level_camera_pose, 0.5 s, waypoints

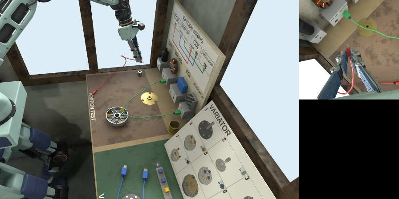R -4 624 893, 35 93 -11, -29 -1 -96, 11. Base. Camera 796, 6 72 69, 100 -9 0
R499656473535593489471499404011 B500500500

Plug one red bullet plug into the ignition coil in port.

R510668485537593503508500400001
